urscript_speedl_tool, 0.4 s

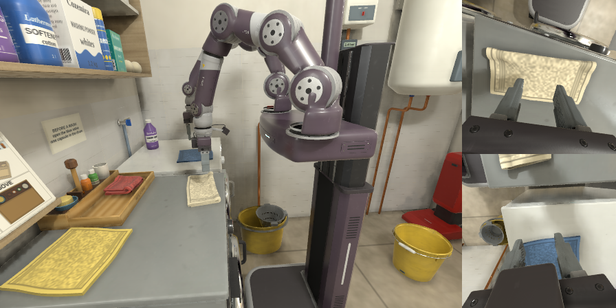R -183 255 976, 0 100 0, -98 0 -18, 48. L -114 313 749, -3 100 -1, 16 -1 -99, 48. Base. Camera 416, -1 34 94, 100 4 0

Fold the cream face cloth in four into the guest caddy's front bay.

speedl(in_tool([0.000, 0.000, 0.000, 0.00, 0.00, 0.00]), a=5) # right
rq_move(125) # right
speedl(in_tool([-0.024, -0.003, 0.093, 0.01, -0.56, -0.03]), a=5) # left
rq_move(125) # left
set_base([0.000, 0.000, 0.000])
